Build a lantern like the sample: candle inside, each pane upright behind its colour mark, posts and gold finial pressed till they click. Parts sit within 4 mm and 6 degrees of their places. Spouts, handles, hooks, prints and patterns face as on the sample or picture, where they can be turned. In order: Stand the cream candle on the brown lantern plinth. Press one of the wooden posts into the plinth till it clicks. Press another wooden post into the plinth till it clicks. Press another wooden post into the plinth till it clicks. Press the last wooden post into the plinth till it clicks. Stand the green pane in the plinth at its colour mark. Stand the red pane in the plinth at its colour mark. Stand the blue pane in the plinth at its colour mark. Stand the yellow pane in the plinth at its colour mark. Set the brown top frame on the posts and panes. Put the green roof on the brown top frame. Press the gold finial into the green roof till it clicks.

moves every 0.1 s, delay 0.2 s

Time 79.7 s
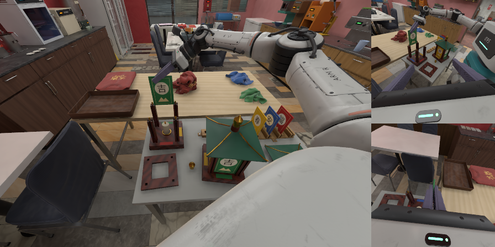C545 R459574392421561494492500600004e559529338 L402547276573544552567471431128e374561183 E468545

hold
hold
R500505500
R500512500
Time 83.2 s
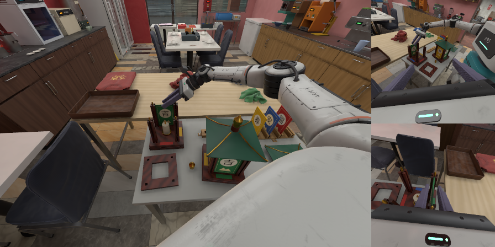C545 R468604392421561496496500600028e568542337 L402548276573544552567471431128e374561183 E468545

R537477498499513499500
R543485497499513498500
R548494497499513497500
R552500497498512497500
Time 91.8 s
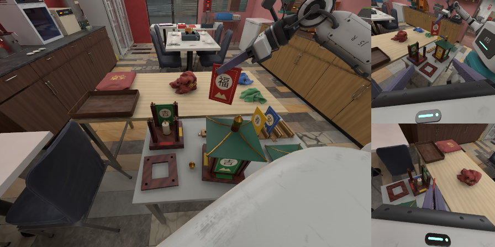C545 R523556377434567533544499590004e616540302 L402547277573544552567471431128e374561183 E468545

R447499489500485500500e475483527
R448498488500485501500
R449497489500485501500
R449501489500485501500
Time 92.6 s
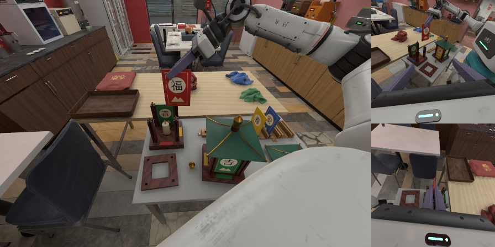C545 R474558366426567498498500600004e587528328 L402548276573544552567471431128e374561183 E468545

R474522494501497501500
R485519496
R493516498
R498511499
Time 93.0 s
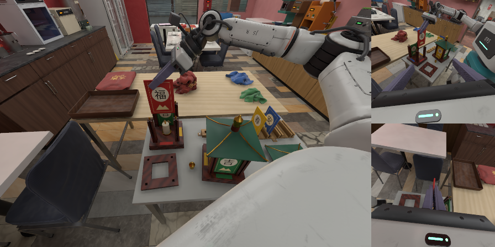C545 R462566363426566494492500600004e580528332 L402547276573544552567471431128e374560183 E468545

R500506500
hold
hold
R500500500
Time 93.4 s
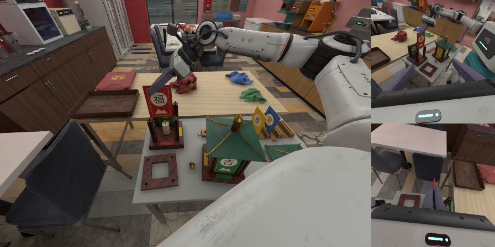C545 R461570362425566495492499600004e579530333 L402547276573544552567471431128e374560183 E468545

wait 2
R501502499
R501504499
R501506499499500500500
R501508499
R501509500
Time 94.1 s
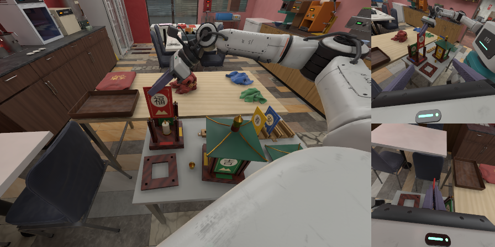C545 R461571362425566495492500600004e579531333 L402547277573544552567471431128e374561183 E468545

R500509500
R500507500
R500505500
hold
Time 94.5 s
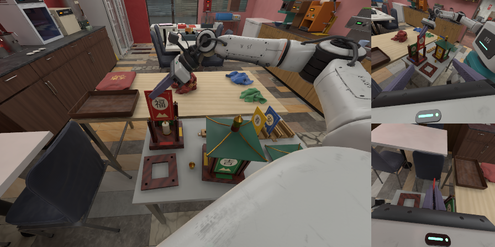C545 R461575362425566494492500600004e579532333 L402547276573544552567471431128e374560183 E468545

hold
hold
R500505500
R500512499
R500522499
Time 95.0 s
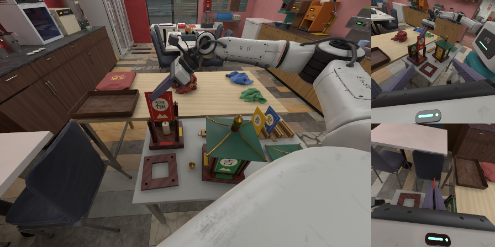C545 R461576362425566494492500600004e579533333 L402547277573544552567471431128e374560183 E468545

R500530500
R500534500
R501536500e498510501
R500537500
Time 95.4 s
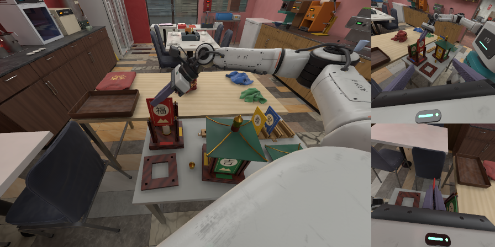C545 R461585362425566494492500600004e579536333 L402547276573544552567471431128e374560183 E468545

R500536500
R500534500
R500530500
R500522500
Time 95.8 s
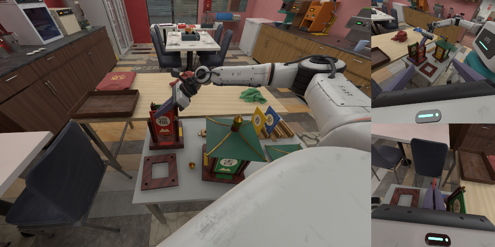C545 R461602362425566494492500600004e578542333 L402547277573544552567471431128e374561183 E468545

R501515500500500499500
R500509500
R500505500
hold
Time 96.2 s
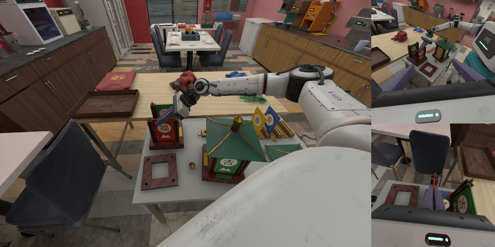C545 R462613362426567494492500600004e576547334 L402547276573544552567471431128e374561183 E468545

hold
R500500500500500500524
hold
hold
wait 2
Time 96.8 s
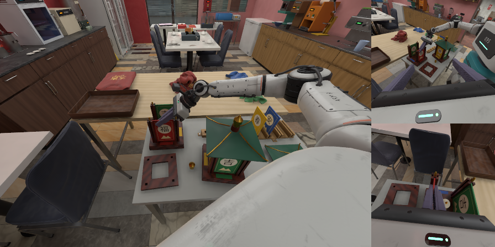C545 R461613362426567494492500600004e576547334 L402547276573544552567471431128e374561183 E468545

hold
hold
hold
R503498500
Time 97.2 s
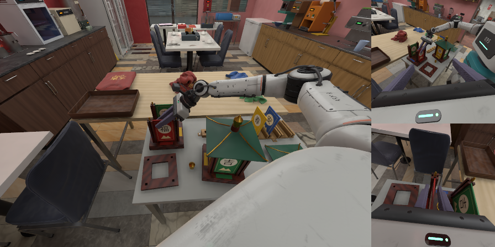C545 R461613362426567494492500600028e576547334 L402547276573544552567471431128e374561183 E468545

R506494500
R512488501
R518484502
R523478502500502498500
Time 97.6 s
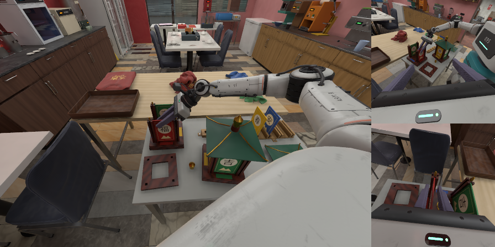C545 R463612362426567494492500600028e579546333 L402547276573544552567471431128e374561183 E468545

R525472502500505495500
R526468503500508492500
R527466503500510491500
R530469503500513491500e517480488
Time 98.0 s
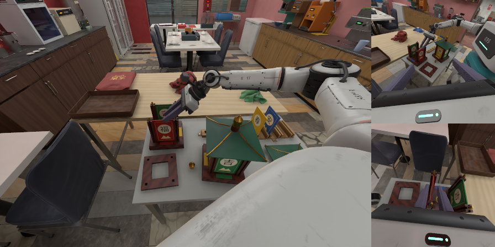C545 R472602363428569497496500600028e586541330 L402547276573544552567471431128e374561183 E468545

R535472503500515491500
R542478502500516494500
R547485501500517497500
R551489501500518499500
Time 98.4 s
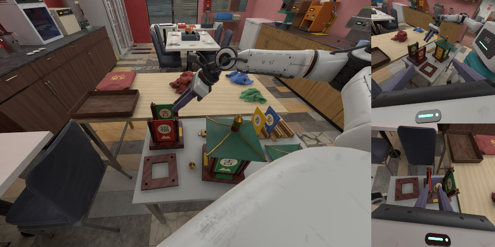C545 R488587365440579513519498598028e599533321 L402547276573543552566471431128e374561183 E468545

R553491501500518500500
R554492501500518500500
R555492501500518500500
R555495502501518500500
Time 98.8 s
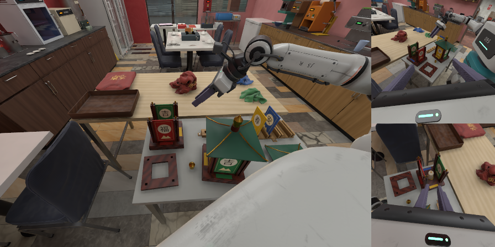C545 R509583365446579527542498591028e610538310 L402547276573544552566471431128e374561183 E468545

R554499503501517500500e518520462
R554504504500516500500e514520463
R554508505500515500500e510518465
R554512506500514500500e509514464
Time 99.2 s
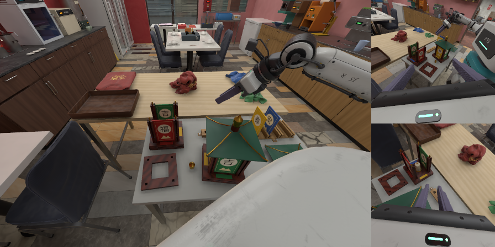C545 R536580366456578544568497574028e622548288 L402547276573544552567471431128e374560183 E468545

R554514506500514500500e505513468
R553513507500514500500e504511470
R554514507501514500500e502509472
R554515507501514500500e501509473
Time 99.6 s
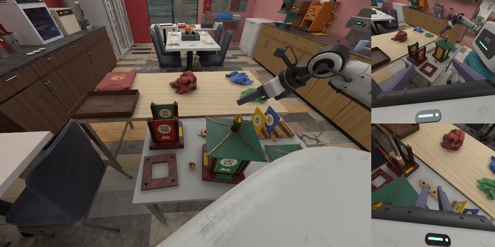C545 R560586369466578553582498557028e625555273 L402547277573544552567471431128e374561183 E468545

R553516507502515500500e500507475
R552517508504515501500e498509477
R550520510506514501500e497512477
R549522512508514501500e495515479
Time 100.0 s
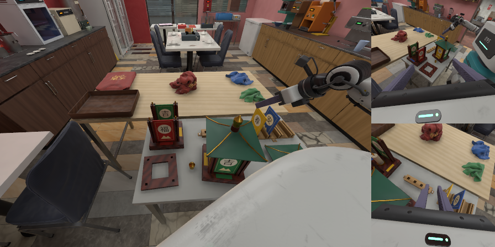C545 R581592372476577560592497540028e625558264 L402548277573544552567471431128e374561183 E468545

R547524512509514502500e494516482
R541524513509513502500e493518489
R534522514508511501500
R523518515506507501500
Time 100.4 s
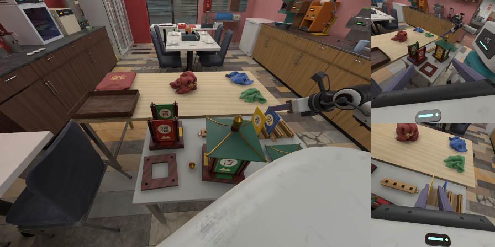C545 R603601377488569572598497519028e623564255 L402547276573544552567471431128e374561183 E468545

R514514513504504500500
R506509510
R501505506500501500500
R499502503
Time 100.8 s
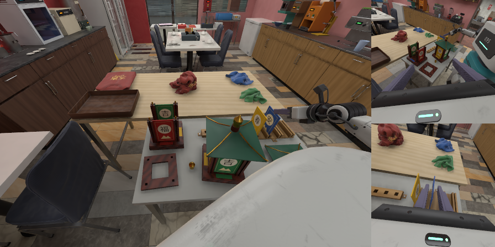C545 R614610383496562579600498507028e621569255 L402547276573544552567471431128e374561183 E468545

hold
hold
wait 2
R500502502
R499505506
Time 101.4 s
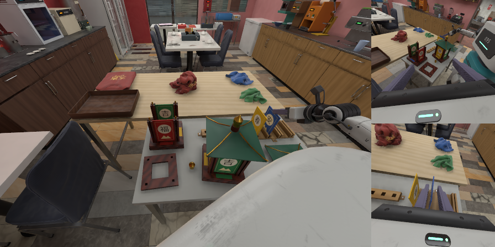C545 R615611385497562579600498506028e621569256 L402547277573544552567471431128e374561183 E468545

R499509511
R499512515
R499513517e498505517
R499514517
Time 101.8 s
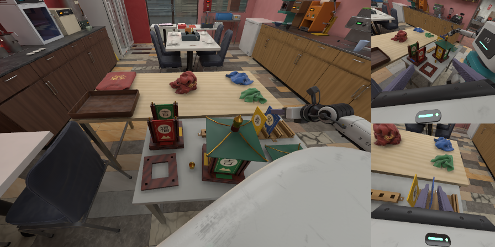C545 R614615389497562579600498506028e621570261 L402547277573544552567471431128e374561183 E468545

R499510514
R500506508
R500503503
hold
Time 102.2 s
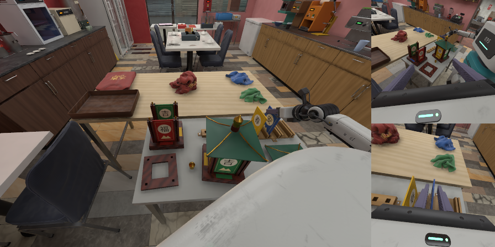C545 R614619395497562579600498506028e621571267 L402547276573544552567471431128e374561183 E468545

hold
R500500500500500500472
hold
hold
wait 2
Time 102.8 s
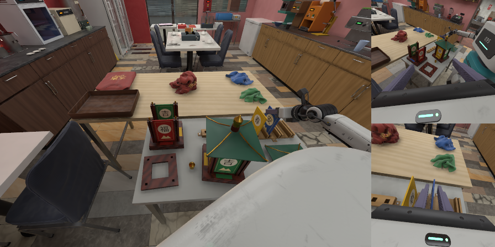C545 R614620395497562579600498506019e621571268 L402547276573544552567471431128e374561183 E468545

hold
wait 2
R500496500
R500491500
R499483500
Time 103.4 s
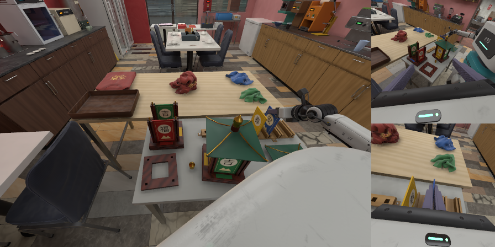C545 R614620395497562579600498506004e621571268 L402547276573544552567471431128e374561183 E468545

R498475500
R497468500e502495500
R495462500e502495501
R491457501e503491504
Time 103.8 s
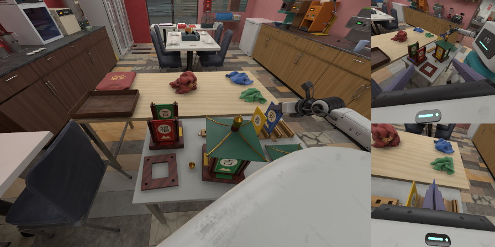C545 R613609395497562579600498506004e622568267 L402547277573544552567471431128e374561183 E468545

R487453501e503490506
R485451501e502491510
R483450501e502490513
R480452502e501489516
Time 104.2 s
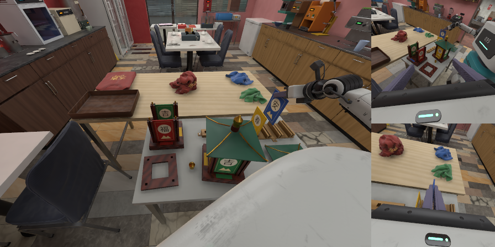C545 R608588395497562579600497506004e623564270 L402547277573544552567471431128e374561183 E468545

R477457501500499501500e500489518
R469465500e500489517
R462475499e499489518
R454483498e498488519
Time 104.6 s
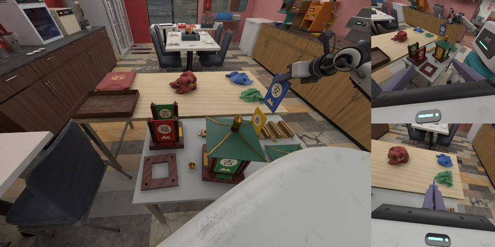C545 R599571396495562579600499507004e623560276 L402548277573544552567471431128e374560183 E468545

R449489497e497486521
R447492497e495483525
R446493497e492481529
R447492497
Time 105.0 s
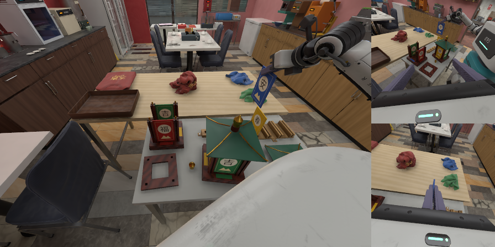C545 R575563394496562579600498507004e621552288 L402547277573544552567471431128e374560183 E468545

R447492497
R447493497
R447493497500499501500
R446492497
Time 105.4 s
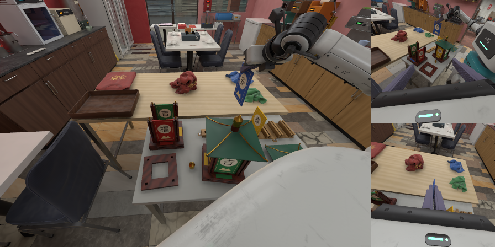C545 R554560393496562579600498507004e617544299 L402547277573544552567471431128e374560183 E468545

R446493497
R447495497e465469532
R447496496e462470529
R447496496
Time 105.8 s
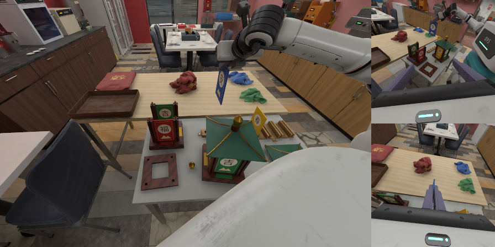C545 R527558391495562579600499507004e602529318 L402547276573544552567471431128e374561183 E468545

R446499495
R446499496
R447500496
R447502495500499501500e450486514
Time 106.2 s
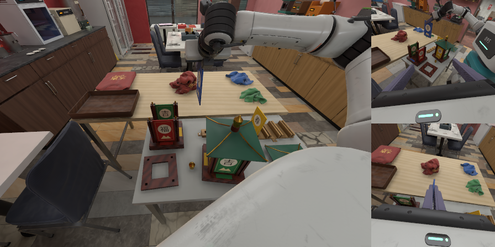C545 R503557389495562579600499507004e581519329 L402548277573544552567471431128e374561183 E468545

R447504495e449488510
R447506495e448494508
R447507495e448497505
R447507495
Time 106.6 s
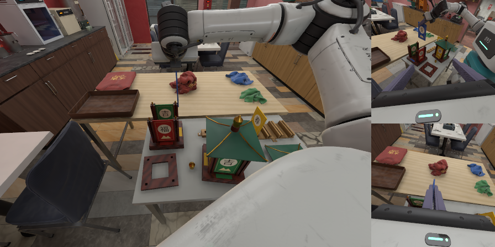C545 R479558387495562578600499507004e558514334 L402547277573544552567471431128e374560183 E468545

R450508495
R458510495
R468512497500499501500
R480513499
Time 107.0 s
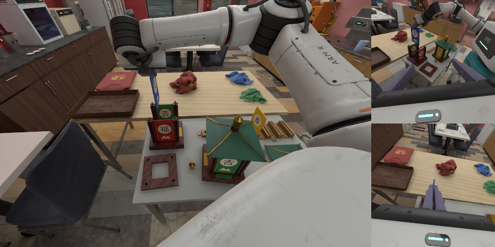C545 R458563385495562578600499507004e536516334 L402548277573544552567471431128e374560183 E468545

R490514499
R497511499
R500507500
hold
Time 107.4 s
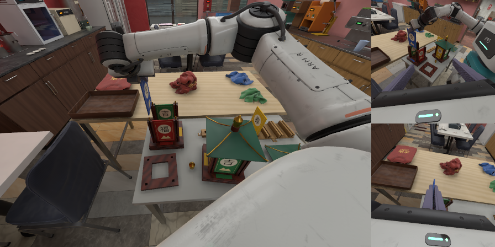C545 R452568384493562578600500508004e531518333 L402548276573544552567471431128e374561183 E468545

R501500500500501500500
hold
hold
hold
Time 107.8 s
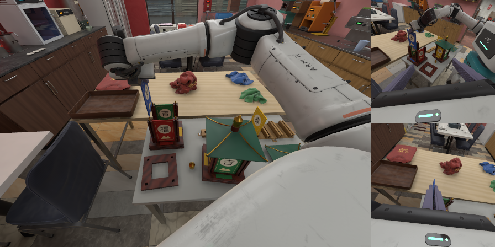C545 R452569384494562578600500508004e531519334 L402548276573544552567471431128e374561183 E468545

R500502500
R501506499
R501510499
R501512500
R501510500
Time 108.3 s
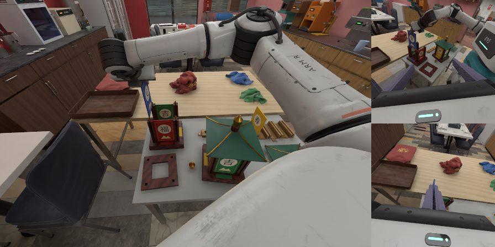C545 R452571384494562579600500508004e531520334 L402548277573544552567471431128e374561183 E468545

R500507500
hold
R500501500
hold
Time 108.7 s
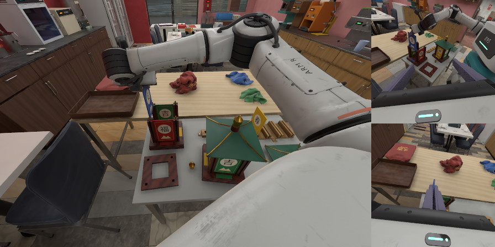C545 R452575384494562578600500507004e531522334 L402548276573544552567471431128e374561183 E468545

hold
R500505500
R500512500
R500522500e497508501
R499530499e495511501
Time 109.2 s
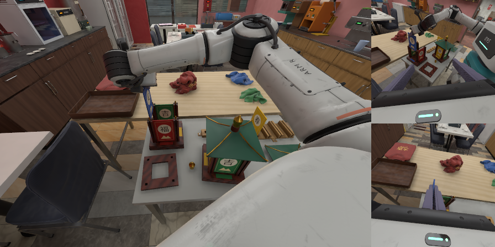C545 R452577384494562578600500507004e530523335 L402548277573544552567471431128e374561183 E468545

R499534499e494514501
R500536500
R500536500
R500536500
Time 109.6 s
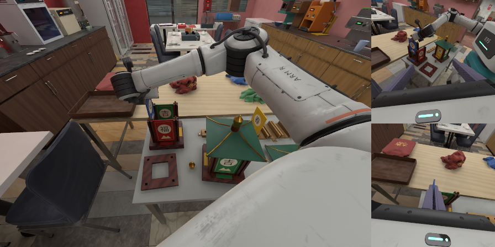C545 R452590384494562579600500507004e529527335 L402547276573544552567471431128e374560183 E468545

R500534500
R500531500
R500523499
R500515499
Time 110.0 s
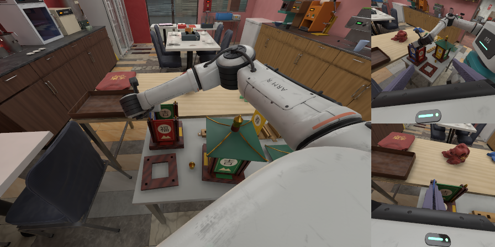C545 R452607384494562578600500507004e526538335 L402547276573544552567471431128e374560183 E468545

R500509500
R500505500
hold
hold
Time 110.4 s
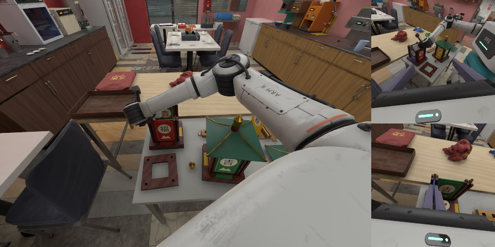C545 R452612384494562578600500507004e525541335 L402547276573544552567471431128e374560183 E468545

R500500500500500500524
hold
hold
hold
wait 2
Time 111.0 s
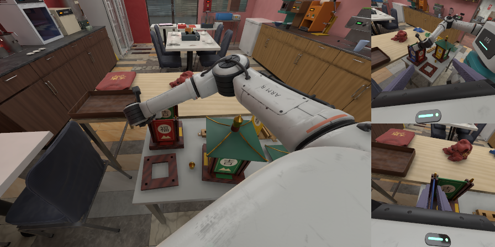C545 R452612384494562578600500507028e525541335 L402547277573544552567471431128e374560183 E468545

hold
hold
R501497497
R501494493
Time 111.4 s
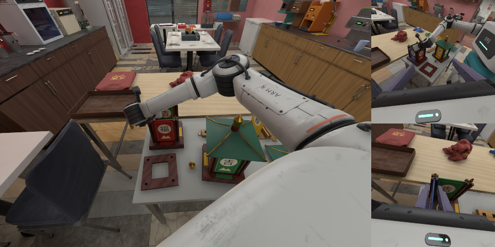C545 R452612384494562578600500508028e525541335 L402547277573544552567471431128e374560183 E468545

R501490488
R502486483
R506480481501500500500e505485501
R512475481e510481502
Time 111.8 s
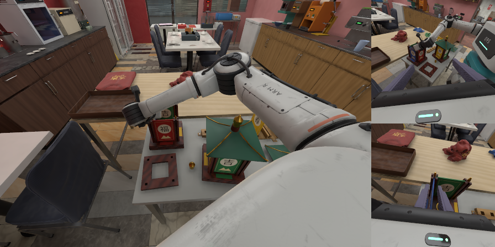C545 R452610381494562578600500508028e526539335 L402547276573544552567471431128e374560183 E468545

R522474486501499499500
R532476493500499499500
R541482499498499499500
R548488502496499499500
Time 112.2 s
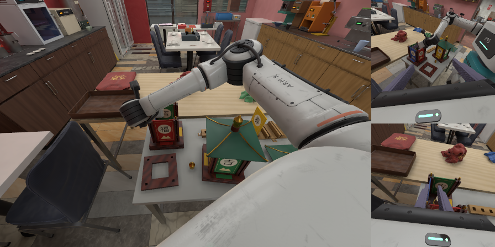C545 R460598373493560579600500509028e535530337 L402548277573543552566471431128e374561183 E468545

R551492504496499499500e558490500
R552494504496498499500e558491494
R552495504495498499500
R552495505495499499500
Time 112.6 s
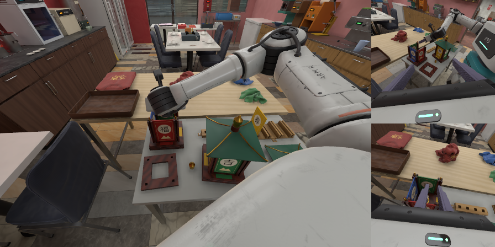C545 R478593374492564577599500511028e554527338 L402548276573543552566471431128e374561183 E468545

R552495505495499499500
R552495504495499499500
R552494504495499499500
R552494505495499499500
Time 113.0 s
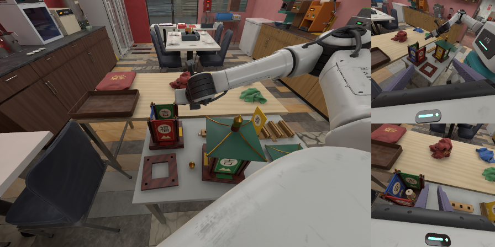C545 R502591375490569571599500514028e582527331 L402547276573544552567471431128e374560183 E468545

R552496504496499499500
R553498504496499498500
R553501503497499499500
R553504502
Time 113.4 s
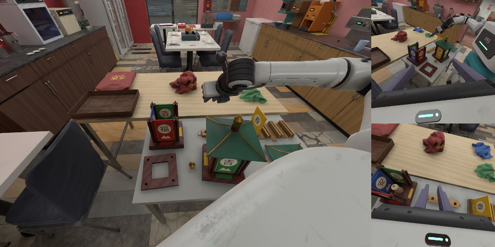C545 R528588377489575565599500517028e609537311 L402547276573543552566471431128e374561183 E468545

R553506501500500499500e523527456
R552508500e518526457
R552508501e514523457
R553509501e510521459
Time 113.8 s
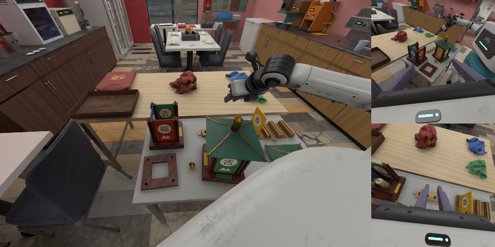C545 R548590378489576564598499518028e619546295 L402547276573543552566471431128e374561183 E468545

R551511500502501499500e506519461
R549515500504503500500e504518460
R548519500507504500500e501517458
R545523500509505500500e498518459
